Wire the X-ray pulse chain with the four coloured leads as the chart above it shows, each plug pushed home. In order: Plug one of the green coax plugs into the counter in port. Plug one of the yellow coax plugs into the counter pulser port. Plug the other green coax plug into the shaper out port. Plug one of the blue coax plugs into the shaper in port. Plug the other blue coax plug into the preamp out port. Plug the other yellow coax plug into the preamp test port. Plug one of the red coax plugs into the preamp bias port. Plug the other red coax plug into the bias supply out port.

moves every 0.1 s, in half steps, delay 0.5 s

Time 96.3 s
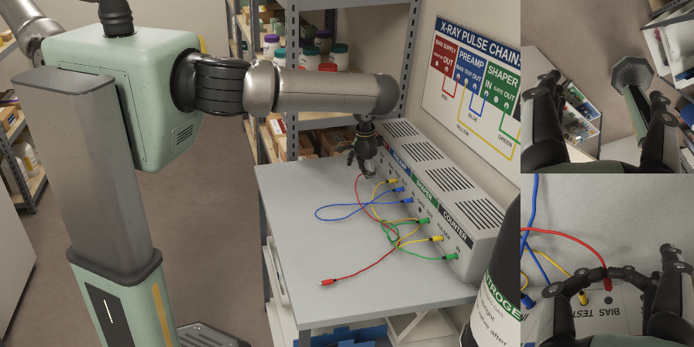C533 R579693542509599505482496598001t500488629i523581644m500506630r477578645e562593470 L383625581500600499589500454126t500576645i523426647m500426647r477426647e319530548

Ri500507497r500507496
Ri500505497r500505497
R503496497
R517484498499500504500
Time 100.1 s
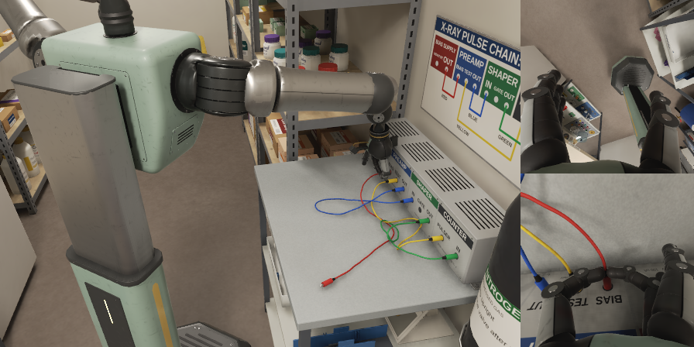C533 R591694544513599506483496599004t500487629i523587641m500508630r477587640e560595475 L383625581500600499589500454126t500576645i523426647m500426647r477426647e319530548

hold
Rr500503497
Rr500503497
Rr500503497
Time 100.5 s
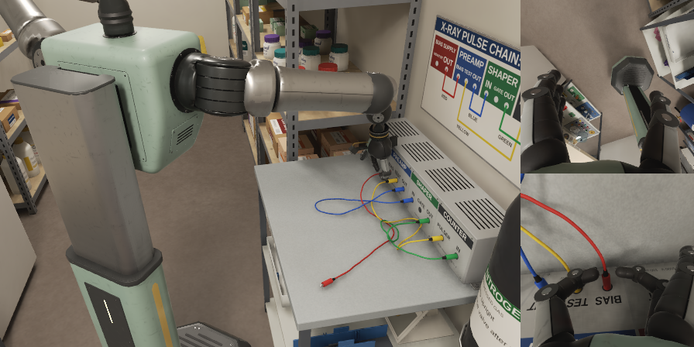C533 R591694544513599506483496599022t500479629i523601631m500519631r477602630e560595475 L383625581500600499589500454126t500576645i523426647m500426647r477426647e319530548

hold
R497496497
R490482497r500503498
R479464494
R461450481500492500500r500504497
R447448467499478502500r500502498
R449464446499454502500e520476431
R457486426500432503500e519478413
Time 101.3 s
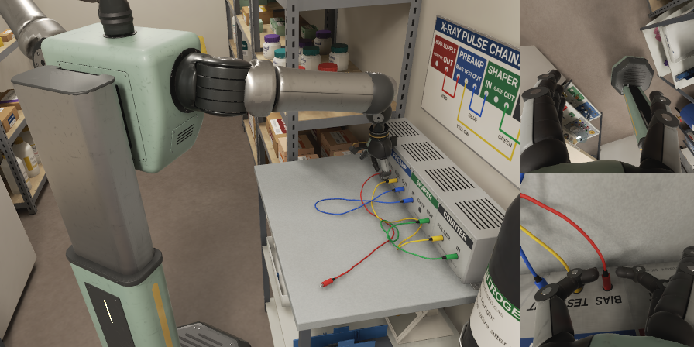C533 R591694544513599506483496599022t500479628i523602630m500519631r477599632e560595475 L383625581500600499589500454126t500576645i523426647m500426647r477426647e319530548

R463498416500422503500r500502498e514482406
R464500417499420504500r500503497
R464498417499420504500
R464498417500422503500
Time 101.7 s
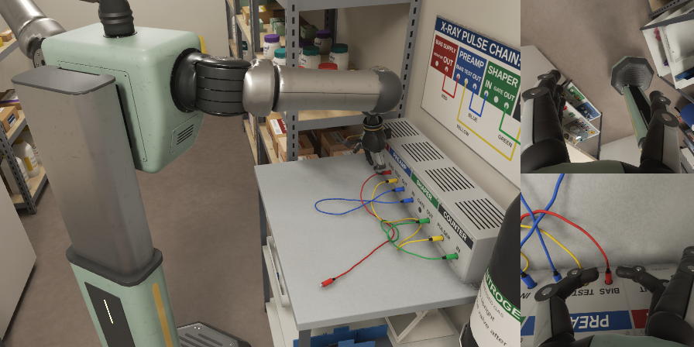C533 R584685540513599507476497597022t500479628i523602630m500519631r477603629e563590467 L383625581500600499589500454126t500576645i523426647m500426647r477426647e319530548

R464498417499422502500
R464498417499420502500
R464498417497420503500
R465498415497420503500
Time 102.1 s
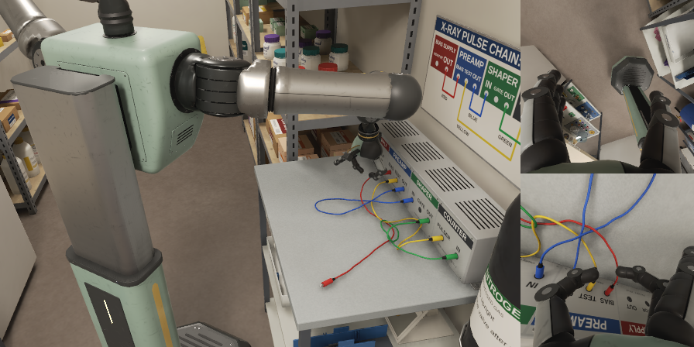C533 R575683524506599512429496570022t500479628i523602630m500519631r477600631e566586447 L383625581500600499589500454126t500576645i523426647m500426647r477426647e319530548

R466500418499420502500
R466500418499422502500
R465498415497420500500
R466498418498420499500
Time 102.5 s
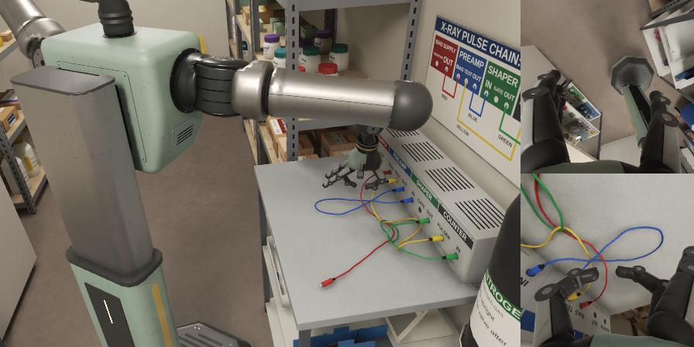C533 R567683506498599512402496518022t500479628i523602630m500519631r477600631e565583429 L383625581500600499589500454126t500576645i523426647m500426647r477426647e319530548

R467502420500422500500
R466508418497420500500
R466512418497420500500
R466516418498420499500e477494458 Le503500503
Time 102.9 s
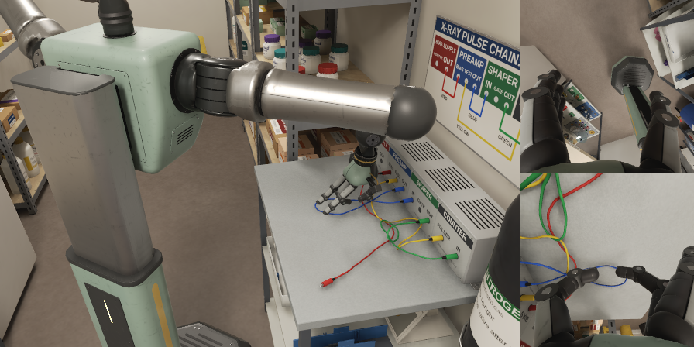C533 R559683488491599507409495459022t500479628i523602630m500519631r477600631e561581416 L383625581500600499589500454126t500576645i523426647m500426647r477426647e320530548

R467518420500420500500
R466518421500420500500
R466518418498422499500
R468518425500426497500
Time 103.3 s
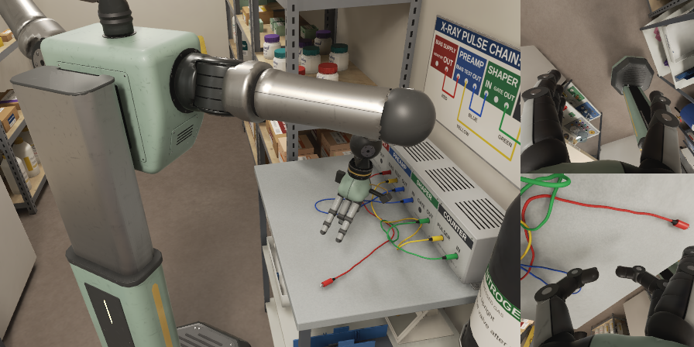C533 R552684470489599500448494415022t500479628i523602630m500519631r477600631e557578406 L383625581500600499589500454126t500576645i523426647m500426647r477426647e320530548

R472514439501438498500
R481510456501456498500e480486476
R490504477500478500500e487498484
Re495504493
